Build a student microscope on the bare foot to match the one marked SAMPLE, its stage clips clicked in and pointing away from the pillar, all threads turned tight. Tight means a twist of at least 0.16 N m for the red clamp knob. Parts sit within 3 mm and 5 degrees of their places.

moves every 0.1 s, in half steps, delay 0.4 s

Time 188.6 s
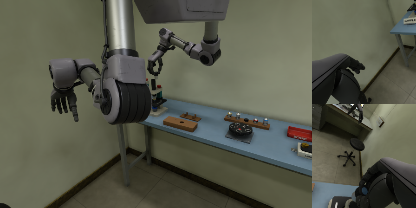C522 R495562551503600502410503456021t515528624i522564625m505565625r488543556l472540551e566533506 L410574425500600501560501420096t515512623i526395624m505394625r484394622l460398603e480534347

hold
R503512500501500501500
R504522502501500504500
R503526500
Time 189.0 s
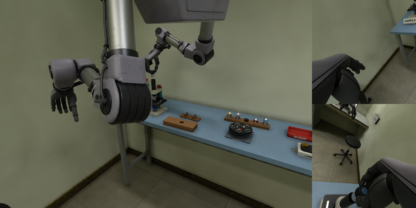C522 R491561556503600502409503460021t515528624i522564625m505565625r488543556l472540551e560532508 L410574425501600501560501420096t515512623i526395624m505394625r484394622l460398603e480534347

R501524499
R500522500
R501520501
R503518503
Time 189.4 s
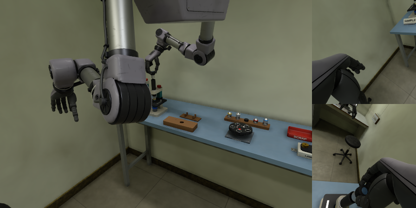C522 R491565556501600502409502460021t515528624i522564625m505565625r488543556l472540551e561533507 L410574425501600501560501420096t515512623i526395624m505394625r484394622l460398603e480534347

R503518503
hold
hold
R501500501
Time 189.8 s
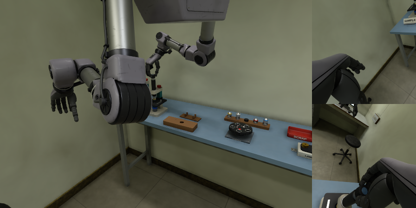C522 R491569557501600502409502460021t515528624i522564625m505565625r488543556l472540551e561533506 L410574425501600501560501420096t515512623i526395624m505394625r484394622l460398603e480534347

hold
Rt504526490i499486495m500488495
Rt501509498i500495499m500496499
Rt500499500i500501500m500501500
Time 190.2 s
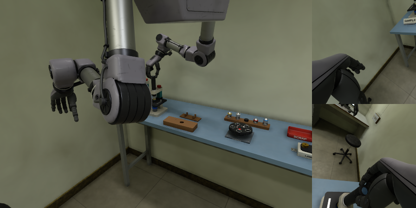C522 R491571557501600502409502460021t515528624i522564625m505565625r488543556l472540551e561534506 L410574425501600501560501420096t515512623i526395624m505394625r484394622l460398603e480534347

hold
Ri500501500m500501500
Rt500500499
Rt500498500i500502500m500503500
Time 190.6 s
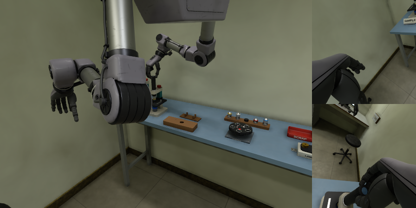C522 R492571557501600502409502460023t515527624i522565626m505566625r488543556l472540551e561533506 L410574425501600501560501420096t515512623i526395624m505394625r484394622l460398603e480534347

Rt500493500i501507500m500507500r500499503l500499502
Ri501508499m500508500r500499505l500498505
Rt500496500i501507499m500504500r500499505l501498506
R499498496i500502500r500499506l500499505
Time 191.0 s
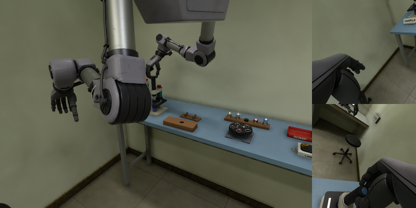C522 R492571557501600502409502460027t515526624i522567626m505568625r488543556l472540551e561534506 L410574425501600501560501420096t515512623i526395624m505394625r484394622l460398603e480534347

R501482475t500497500i500503500m500503500r500499505l500500504
R504470449t500493500i500505500m500507500r500499504l500500502
R506480428t500490500i501509500m500510500
R507496417m500507500
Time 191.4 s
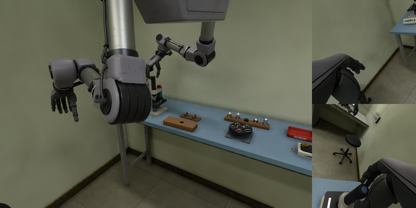C522 R492571557501600502409502460040t515520624i523575625m505575625r488541562l473538557e561534505 L410574425501600501560501420096t515512623i526395624m505394625r484394622l460398603e480534347

R506504425
R505504444
R502502470r500500501
hold
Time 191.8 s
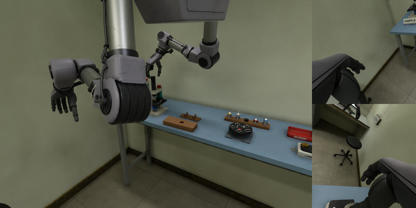C522 R493567545501600503408502460054t515513624i524581625m505582625r489540565l473538559e565536500 L410574426501600501560501420096t515512623i526395624m505394625r484394622l460398603e480534347

hold
hold
hold
hold
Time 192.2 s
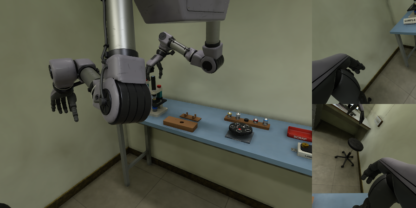C522 R493567534501600503408502460059t515510624i524584625m505584625r489540566l473538559e567539489 L410574425501600501560501420096t515512623i526395624m505394625r484394622l460398603e480534347

hold
hold
hold
hold
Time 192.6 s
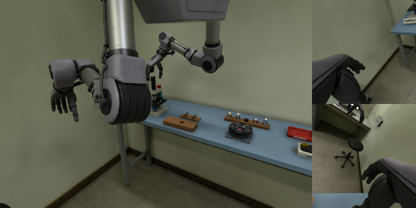C522 R493567535501600502409502460059t515510624i524584625m505584625r489540566l473538559e567539489 L410574425501600501560501420096t515512623i526395624m505394625r484394622l460398603e480534347

hold
hold
hold
hold
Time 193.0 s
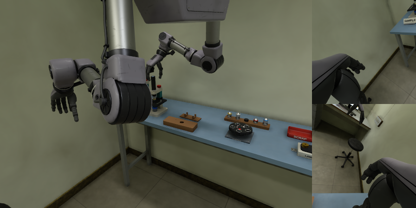C522 R493567535501600502409502460059t515510624i524584625m505584625r489540566l473538559e567539489 L410574425501600501560501420096t515512623i526395624m505394625r484394622l460398603e480534347

done
